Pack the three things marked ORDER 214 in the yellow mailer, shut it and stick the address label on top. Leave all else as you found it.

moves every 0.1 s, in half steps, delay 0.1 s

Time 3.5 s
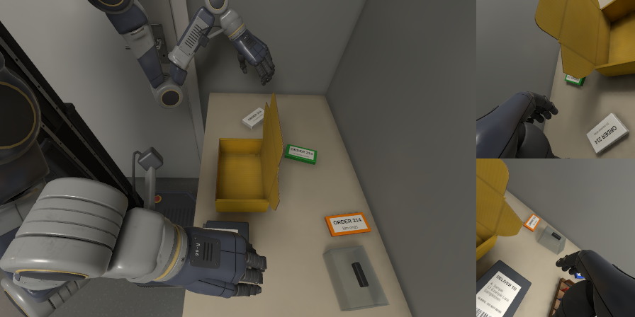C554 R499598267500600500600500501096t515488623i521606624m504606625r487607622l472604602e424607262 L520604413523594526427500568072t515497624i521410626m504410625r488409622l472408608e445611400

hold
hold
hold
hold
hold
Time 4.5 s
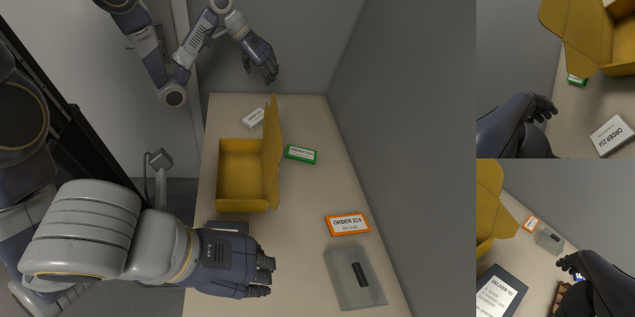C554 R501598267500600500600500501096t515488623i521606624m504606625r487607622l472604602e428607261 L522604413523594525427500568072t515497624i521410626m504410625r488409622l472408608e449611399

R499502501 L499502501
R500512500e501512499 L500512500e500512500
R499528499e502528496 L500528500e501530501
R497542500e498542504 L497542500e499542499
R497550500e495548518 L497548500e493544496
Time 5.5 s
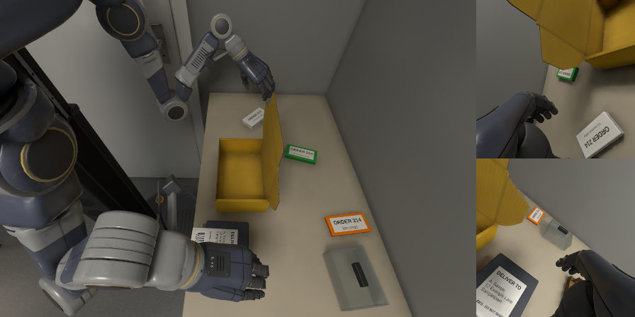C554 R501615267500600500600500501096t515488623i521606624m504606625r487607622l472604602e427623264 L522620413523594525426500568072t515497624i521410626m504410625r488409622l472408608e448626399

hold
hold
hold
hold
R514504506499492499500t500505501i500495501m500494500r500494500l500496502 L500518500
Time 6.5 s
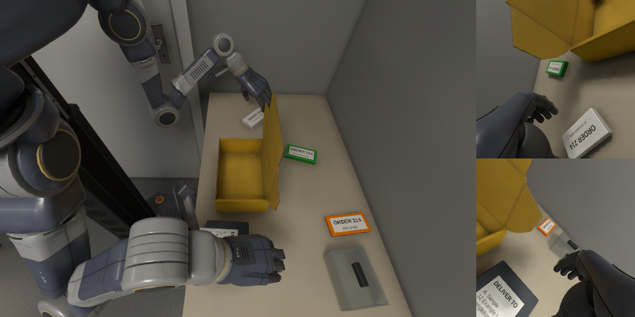C554 R512618272504600497597497524081t515500625i521593626m504598625r488594622l472596607e432622256 L523635413523594525427500568072t515497624i521410626m504410625r488409622l472408608e440630396

R556512527496464493500m500495500r500497500l500497501 L503566503
R556512527496464493500i500502499m500499500 L501552501
R556510527495464491500t501515499i500494500m500496499l500498501 L501534501
R556510527495464491500t500499500i500500499m500498500e542476469 L500520503
R554510526495466491500i500499500m500498500e545474472 L499510501
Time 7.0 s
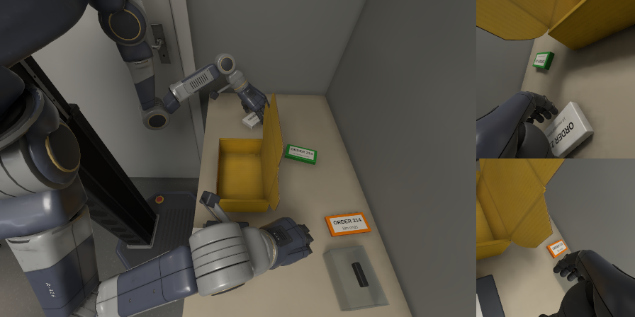C554 R528621279512599494583493556064t516511624i521588626m504591625r488591622l472593608e442617247 L524650414523594525427500568072t515497624i521410626m504410625r488409622l472408608e432630392

R554510526495466491500i500503500e547474480
R556510527496464493500
R556512527496464493500
R554512526495466491500
R554510526495466491500
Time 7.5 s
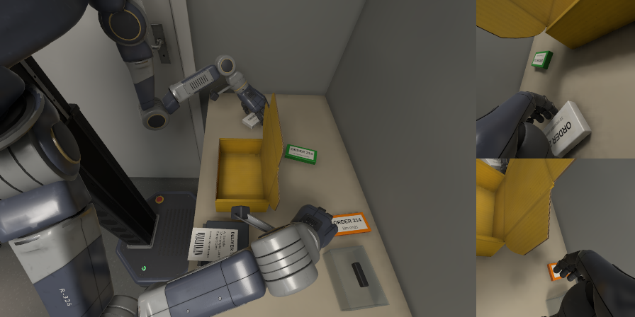C554 R545624287520598495559492580072t515503625i521590625m504591625r488591622l472592608e456610242 L524651414523594525427500568072t515497624i521410626m504410625r488409622l472408608e431630392

R554510526496464493500
R556510527495464494500
R556510527495464491500
R554510526495464491500
R556510524495466491500
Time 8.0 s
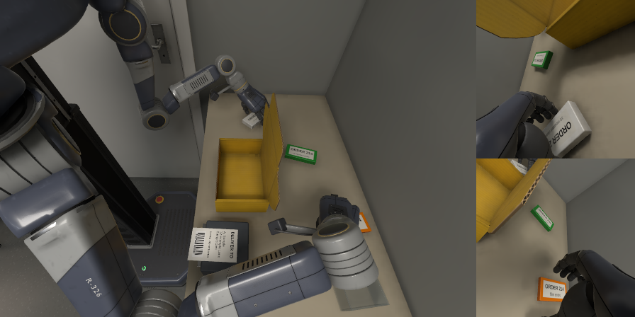C554 R561628294527596498528494596072t515503625i521590625m504591625r488591622l472592608e473602243 L524651414523594525427500568072t515497624i521410626m504410625r488409622l472408608e431630392

R556510524495466491500
R554512526493464493500
R553510524495466494500
R545508521496472493500
R534506515497478494500
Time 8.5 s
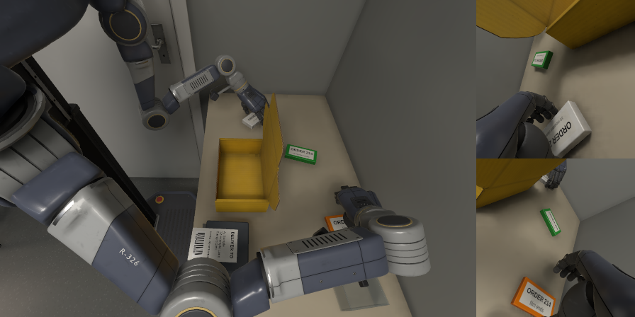C554 R577631301532595503495499600072t515503625i521590625m504591625r488591622l472592608e490592253 L524651414523594525427500568072t515497624i521410626m504410625r488409622l472408608e431630392

R515502508497488497500
hold
hold
hold
hold
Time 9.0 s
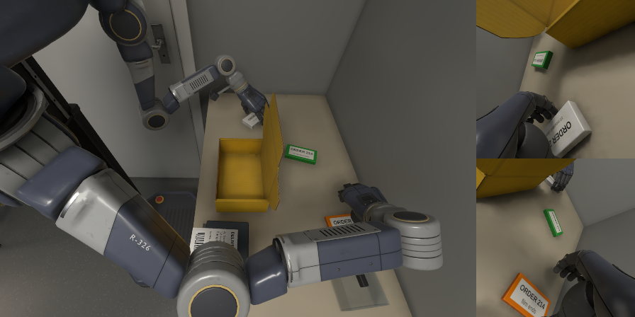C554 R580631303534594504487500599072t515503625i521590625m504591625r488591622l472592608e496588258 L524651414523594525427500568072t515497624i521410626m504410625r488409622l472408608e431630392

hold
R497498500
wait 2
Lt500496500i500504500m500504500r500504500l500504501
Lt500488500i500511500m500512500r500512500l500512501
Lt500488500i500511500m500512500r500512500l500513501
Lt500488500i500511500m500512500r500512500l500510500
Lt500498500i500501500m500500499r500505500l500502500
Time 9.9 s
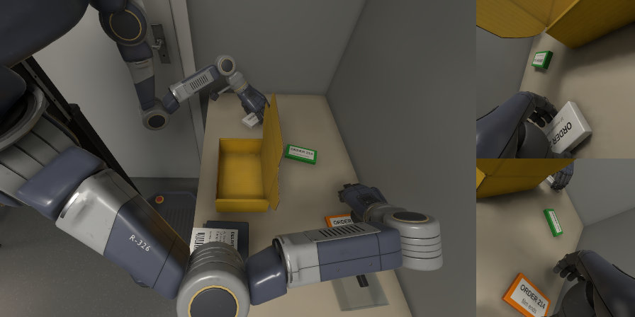C554 R580631302534594504487500599072t515503625i521590625m504591625r488591622l472592608e496588258 L524651414523594525427500568053t515487624i521420626m504420625r488420622l472421610e431630392

Lt500492499i500502499m500500499
Lt501485498i500505499m500502499
Lt501484498i500508499m500504499
Lt501483498i500511499m500508499r500502500l500502500
Lr500504500l500503500
hold
Lt500483497
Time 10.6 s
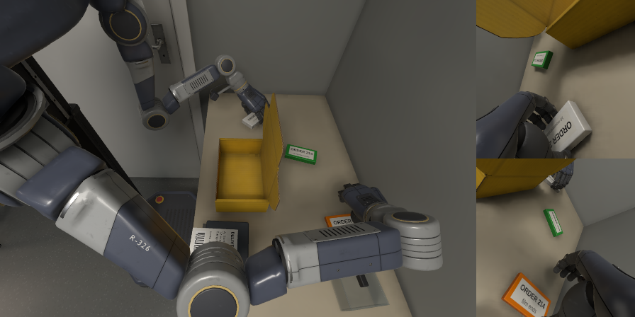C554 R580631302534594504487500599072t515503625i521590625m504591625r488591622l472592608e496588258 L524651414523594525427500568050t516485624i521420625m504420625r487425622l472424610e431630392

Lm500506499r500501500
Lr500503499
hold
hold
L496498501
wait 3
L499480499
L495460494499502499500
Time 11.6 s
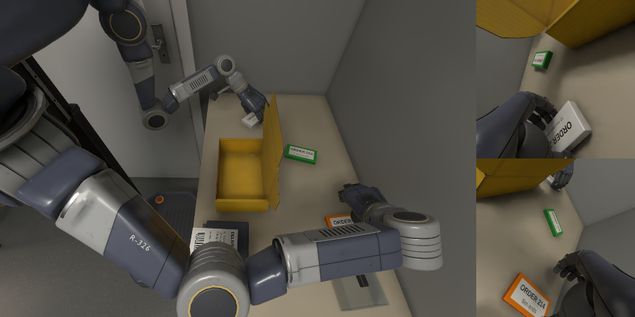C554 R580631302534594504487500599072t515503625i521590625m504591625r488591622l472592608e496588258 L524651414523594525427500568050t516486624i521421625m504420625r487425621l472424610e431630392

L484444480499506499500
L471434467500510500500
L458436446500518500500
L445446431500524500500
L440454425499526501500
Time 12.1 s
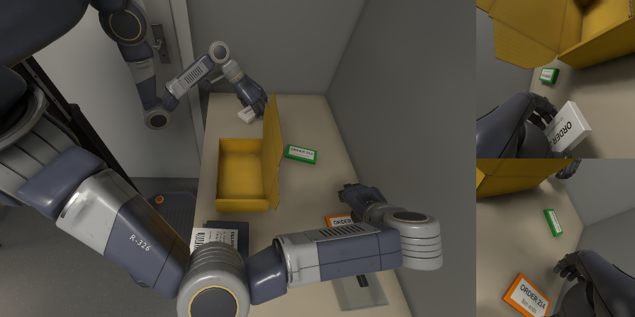C554 R580631302534594504487500599072t515503625i521590625m504591625r488591622l472592608e496588258 L518636407526594523433501574050t516486624i521421625m504420625r487425621l472424610e432630393

L443456422499526501500
L450462415500528500500
L460470408500530500500
L472480403499532501500
L484490399499534501500
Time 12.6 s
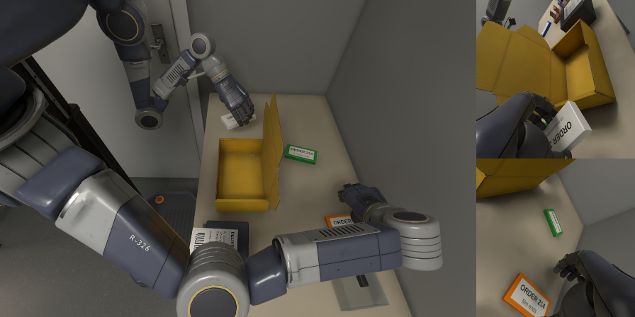C554 R580631302534594504487500599072t515503625i521590625m504591625r488591622l472592608e496588258 L504625383531594516455500589050t516486624i521421625m504420625r487425621l472424610e428630393

L496498397500534500500
L504504397500534500500
L510510400499532499500t499482497i499510499r501502500
L514514404497532500500
L516514421497526500500
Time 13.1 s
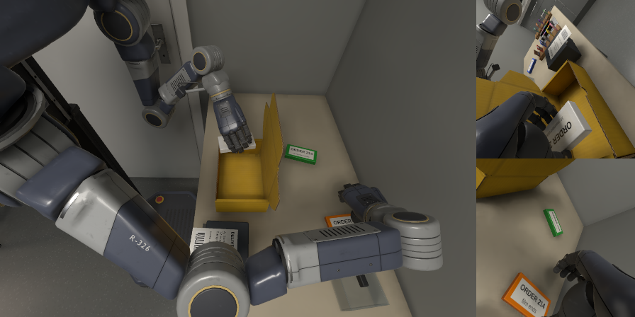C554 R580631302534594504487500599072t515503625i521590625m504591625r488591622l472592608e496588258 L504625355534594506485499599050t516485624i521421625m504420625r487425621l472424610e436630395

L513510444499518499500
L506506472
R496498501 L502500493
hold
hold
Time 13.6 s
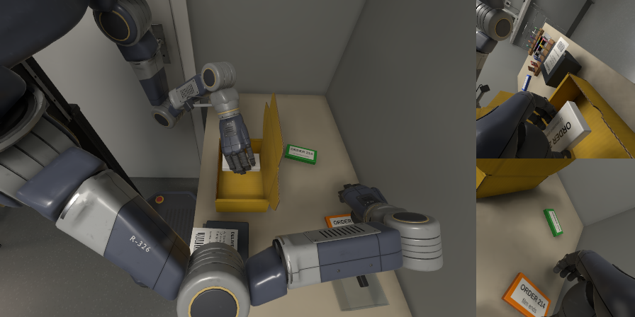C554 R580631302534594504487500599072t515503625i521590625m504591625r488591622l472592608e496588258 L507627341535594500499500600050t515485624i521420625m504420625r488425622l472424610e444630395

L499500501500502500500
hold
L501508501
L504526502
L506550503
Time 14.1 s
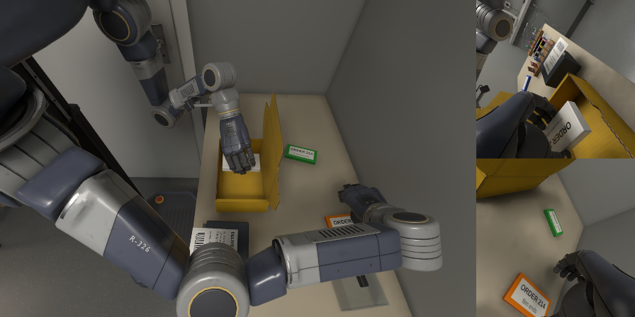C554 R580631302534594504487500599072t515503625i521590625m504591625r488591622l472592608e496588258 L507628341535594500500500600050t515485624i521420625m504420625r488425622l472424610e443630395

L506570503499500501500
L504574502
L500564500
L497546500
L499528501
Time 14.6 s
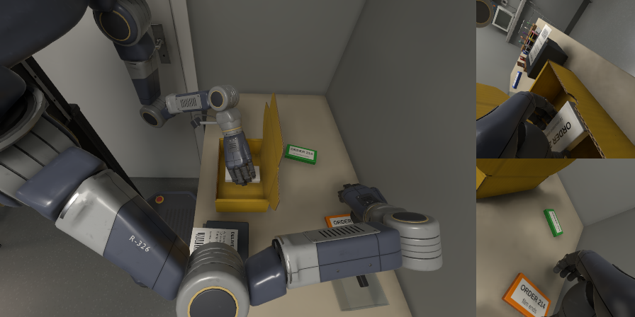C554 R580631302534594504487500599072t515503625i521590625m504591625r488591622l472592608e496588258 L509646341534594499500501600050t515485624i521420625m504420625r488425622l472424610e433630396

L499514501
hold
hold
hold
Lt500491499i500505500m500503500r500501500
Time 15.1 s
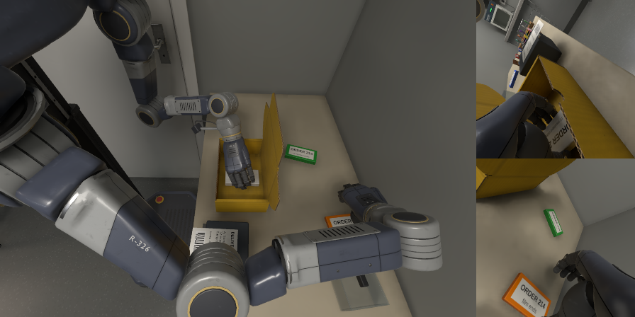C554 R580631302534594504487500599072t515503625i521590625m504591625r488591622l472592608e496588258 L509650341534594499500501600050t515485624i521420625m504420625r488425622l472424610e430630396

Lt501500500i500500501m500501500r500501500
Lt500502500i500499500m500499500r500498500l500498500
Lt500503500i500497500m500497500r500497500l500497500
Lt499503500i500496500m500496500r500495500l500495500
Lt500508500i500492500m500492500r500488500l500490500
Lt500509500i500493500m500492500r500487500l500487499
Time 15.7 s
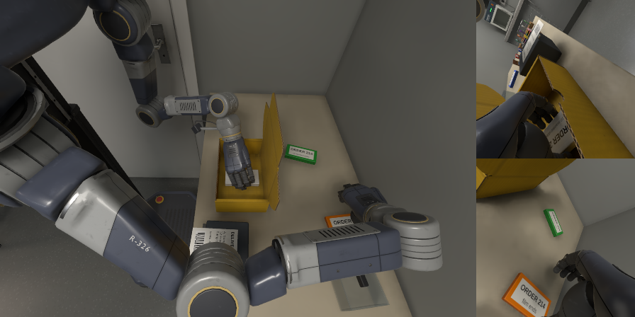C554 R580631302534594504487500599072t515503625i521590625m504591625r488591622l472592608e496588258 L509650341534594499500501600056t515489624i521417626m504417626r488422622l472421610e430630396

Lt500507500
Lt500503500
hold
Ll500498499
hold
L499496501
L497490500501498499500
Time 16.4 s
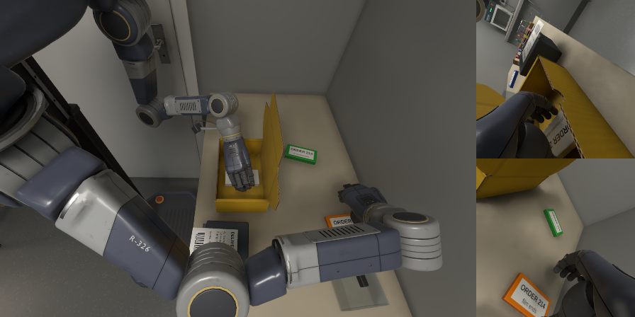C554 R580631302534594504487500599072t515503625i521590625m504591625r488591622l472592608e496588258 L509650341534594499500501600072t515497624i521410626m504409626r488409622l473410609e430630396

L496468501
L494434500
L493412507
L494406520501502501500
L499426545500504503500
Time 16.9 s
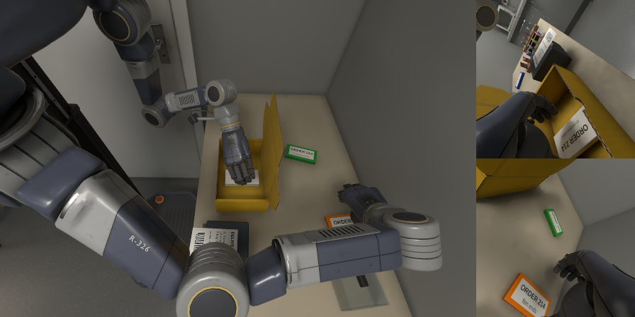C554 R580631302534594504487500599072t515503625i521590625m504591625r488591622l472592608e496588258 L508637342535594500499500600072t515497624i521410626m504409626r488409622l473411609e437630395

L502460578500504503500
L506486599501506504500
L506496605501508504500
L505500592501506504500
L502500569500504503500
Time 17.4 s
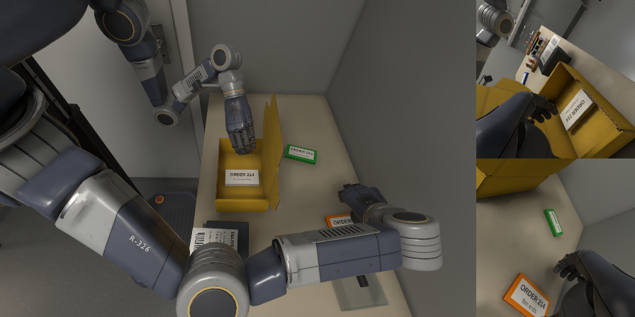C554 R580631302534594504487500599072t515503625i521590625m504591625r488591622l472592608e496588258 L509626362532595499504500600072t515497624i521410626m504409626r488409622l473411609e444630396

L504500554500504503500
L503500547e516496517
Re503492497 L503498547501502501500e513494537
L504498554501504501500e508492555
L503500558501504501500e505488564
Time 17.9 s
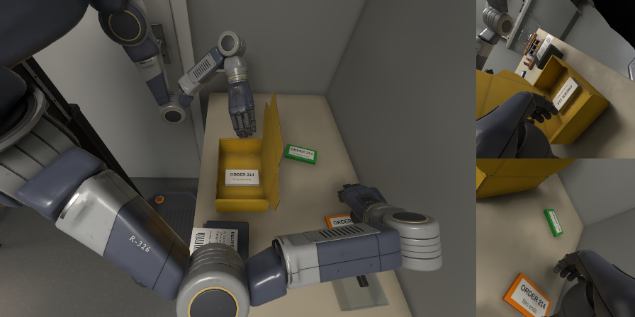C554 R580631302534594504487500599072t515503625i521590625m504591625r488591622l472592608e496587257 L510626378530595498508500600072t515497624i521410626m504409626r488409622l473411609e447629401

L503500561501502504500e502488564
L506500574501504504500e505480572
L512500591501506504500e506472585
L524500595500508506500e513460595
L541500590500510506500e521444601
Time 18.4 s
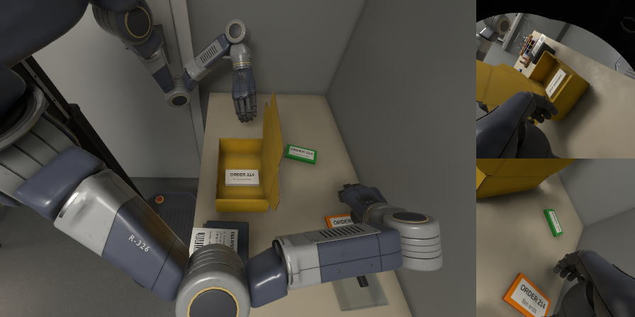C554 R580631302534594504487500599072t515503625i521590625m504591625r488591622l472592608e496587257 L512626398527596497513499599072t515497624i521410626m504409626r488409622l473411609e448624420

L562502557500510506500e537434594
L579506508503510506500e557428575
L584506464503510506500e574438540
L580504439e578456504
L572504421500504500500
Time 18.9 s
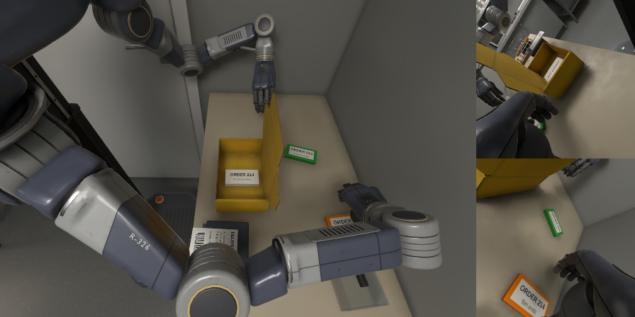C554 R580631303534594504487500599072t515503625i521590625m504591625r488591622l472592608e496587257 L530628407520598496522500597072t515497624i521410626m504409626r488409622l473411609e461607442

L566504416500504500500
L562504414500504500500
L562506414500504500500
L562506414500504500500
L559504414500504500500
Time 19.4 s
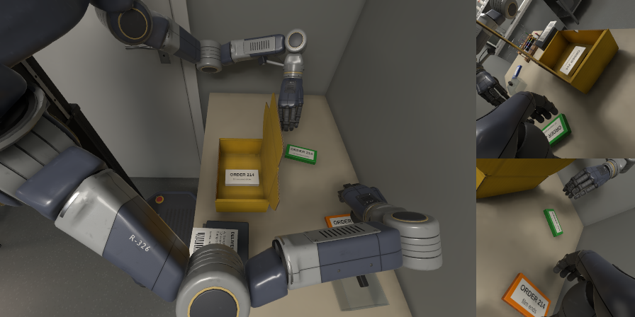C554 R580631302534594504487500599072t515503625i521590625m504591625r488591622l472592608e495587257 L549630386518598495526500597072t515497624i521410626m504409626r488409622l473411609e480599433

L552502424500504500500
L540502440
L522502462
hold
L499498499
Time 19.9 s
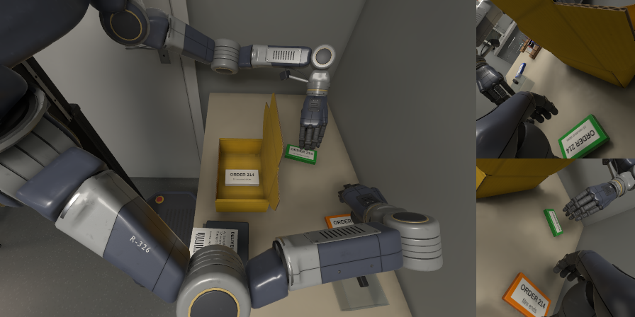C554 R580631302534594504487500599072t515503625i521590625m504591625r488591622l472592608e495587257 L562631369516599495528500596072t515497624i521410626m504409626r488409622l473411609e494592420

L497498500500500500500
hold
hold
L499510501
L499528501
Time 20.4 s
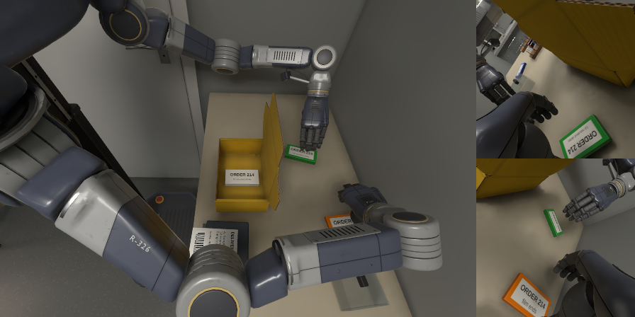C554 R580631302534594504487500599072t515503625i521590625m504591625r488591622l472592608e495587257 L562631368517599495528500596072t515497624i521410626m504409626r488409622l473411609e494592420

L500548500
L501564501
L500564500
L501552499
L500538500
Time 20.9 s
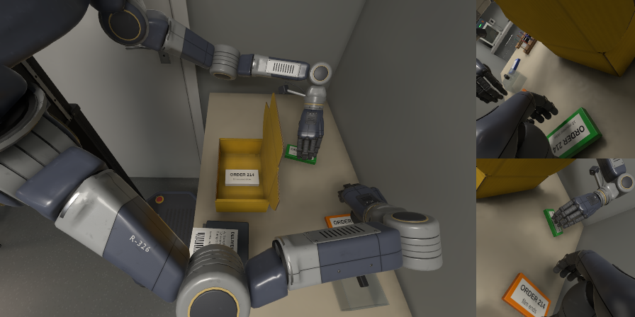C554 R580631302534594504487500599072t515503625i521590625m504591625r488591622l472592608e495587257 L563644368516599495528500596072t515497624i521410626m504409626r488409622l473411609e493596417

L499526501
L497512500
L497502500
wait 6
Lt500495500i500503500m500505500r500504500l500503500
Lt500488500i500510500m500512500r500511500l500510500
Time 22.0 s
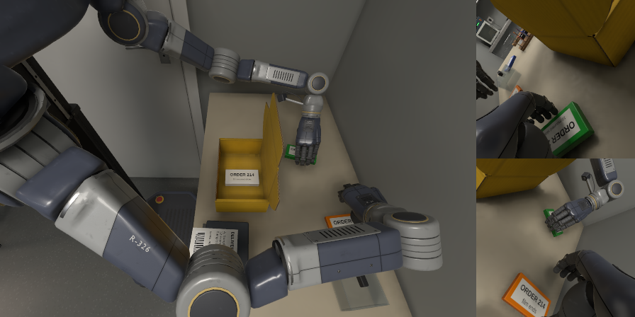C554 R580631302534594504487500599072t515503625i521590625m504591625r488591622l472592608e495587257 L563651368517599495528500596072t515497624i521410626m504409626r488409622l473411609e493597415

Lt500488500m500512500r500512500
Lt500489500i500510500m500511500r500512500
Lt500502500i500505500r500505500l499500499
Lt500501500i500501500m500501500r500501500l499503500
Lt500492499i500502499m500501499r500501500
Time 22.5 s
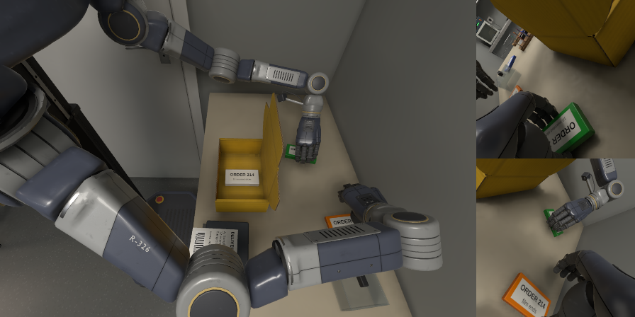C554 R580631302534594504487500599072t515503625i521590625m504591625r488591622l472592608e495587257 L563651368517599495528500596052t515489625i521421626m504422626r488422622l473421609e493597415

Lt501483498i500506499m500501499r500502499
Lt501480498i500508499m500503499
Lt500483498i500509499m500504499r500503499
L497496500t500482498i500511499m501507499l500502500
hold
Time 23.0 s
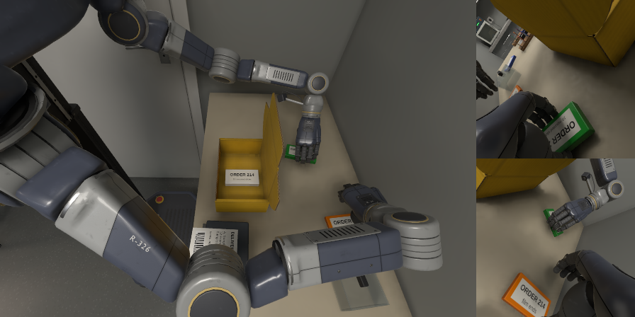C554 R580631302534594504487500599072t515503625i521590625m504591625r488591622l472592608e495587257 L563651368517599495528500596050t516486624i521421625m504421626r488422621l472424609e493597415

hold
L496482501
L493462504
L481448524
L468446544500496500500e476504547
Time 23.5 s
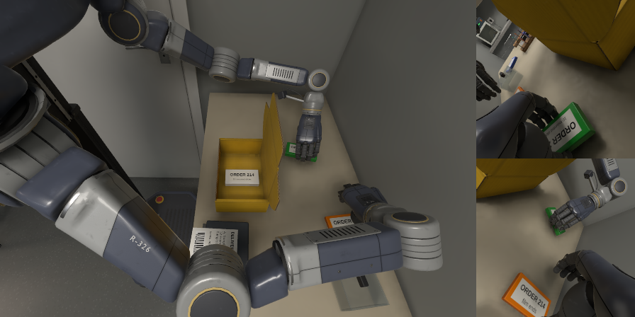C554 R580631302534594504487500599072t515503625i521590625m504591625r488591622l472592608e495587257 L563647369517599495528500596050t516487625i521422626m504422626r488422621l472426609e492597417

L454462568500492500500e459516558
L445480582500492500500e445526555
L442488588500492500500e439526549
L440490587499490501500
L433488580499490501500
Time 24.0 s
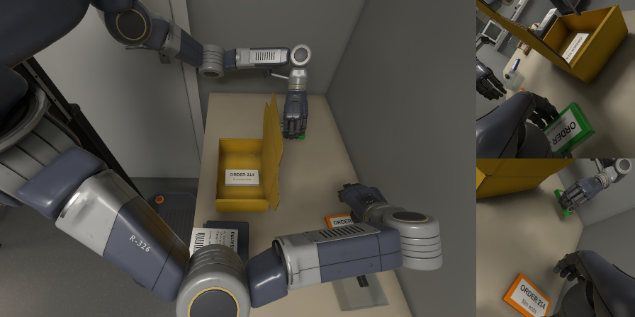C554 R580631303534594504487500599072t515503625i521590625m504591625r488591622l472592608e495587257 L551638387518598496522500598050t516487625i521422626m504422626r488422621l472426609e479602431

L426484573501490501500
L416478554501488501500
L407474533501488501500
L402472504501488501500e426532498
L404470478500488500500t499481497m500505499e428520505
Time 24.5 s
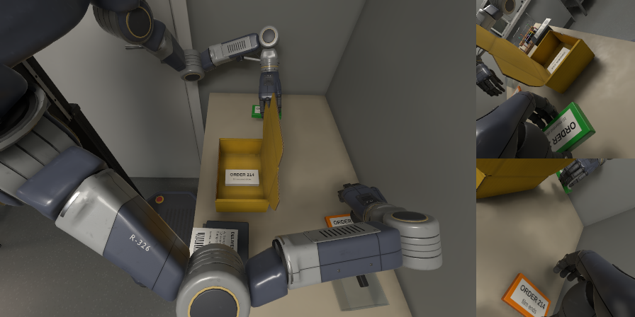C554 R580631303534594504487500599072t515503625i521590625m504591625r488591622l472592608e496587257 L530633405518598498511500599050t516487625i521422626m504422626r488422621l472426609e458612437

L415472451499490501500e439510508
L427476429500492503500e461512493
L446484411500494503500e484518477
L462490401499496501500e502520470
L476494396e519514474
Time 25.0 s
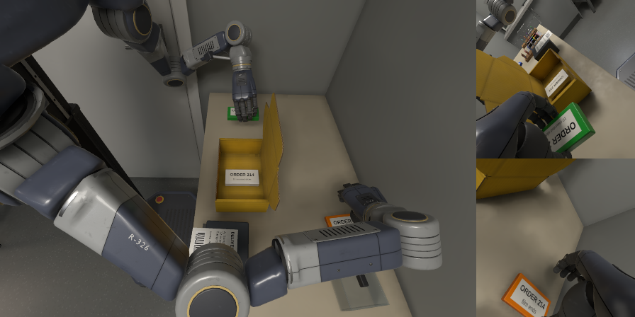C554 R580631303534594504487500599072t515503625i521590625m504591625r488591622l472592608e496587257 L509626390518598500502499600050t515487624i521422626m504422626r488422621l472426609e444617435

L485498393500498500500e532508475
L493502394e544504477
L497502395e554500479
L504504397e561494478
L508506401499498499500e564490475
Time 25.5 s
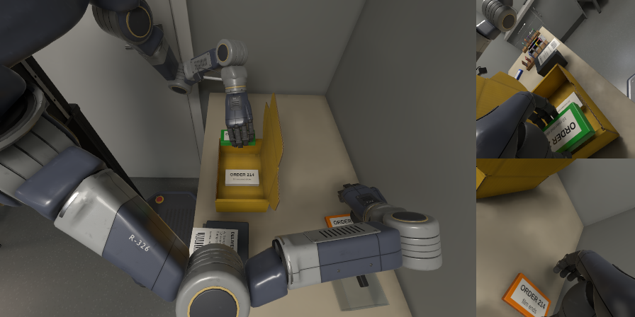C554 R580631302534594504487500599072t515503625i521590625m504591625r488591622l472592608e496587257 L505626361517598501500499600050t515487624i521422626m504422626r488422621l472426609e453619428

L508506418
L506504439
L504500469
hold
L499498501
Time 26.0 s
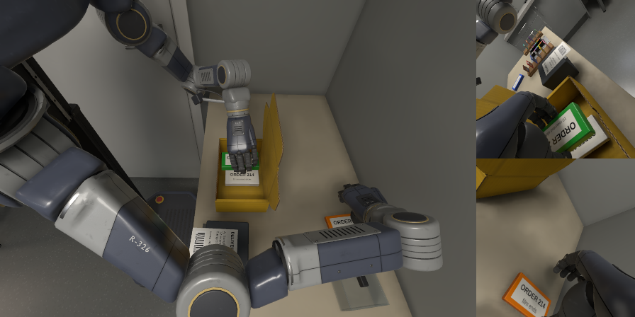C554 R580631302534594504487500599072t515503625i521590625m504591625r488591622l472592608e496587257 L507628342518598501500499600050t515487624i521422626m504422626r488422621l472426609e466617422

hold
hold
hold
L499500501
L499502501
hold
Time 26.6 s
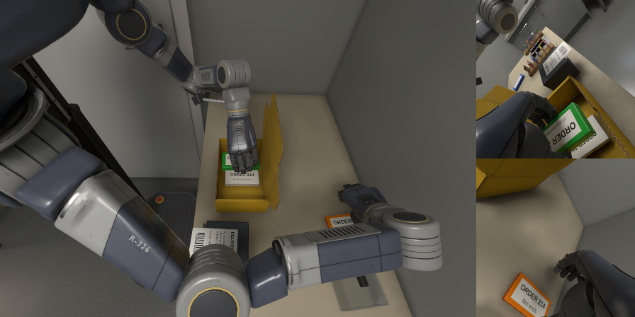C554 R580631302534594504487500599072t515503625i521590625m504591625r488591622l472592608e496587257 L507628342518598500500500600050t515487624i521422626m504422626r488422621l472426609e466617422

hold
L499498501
hold
L501506501
L504520499
L507540499499500501500
L506556500
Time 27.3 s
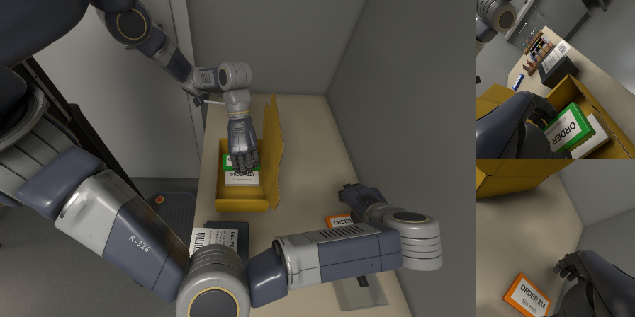C554 R580631302534594504487500599072t515503625i521590625m504591625r488591622l472592608e496587257 L508630342518598500500500600050t515487624i521422626m504422626r488422621l472426609e465618422

L503558500
L500546500
L497532500
L497520500
L499510501
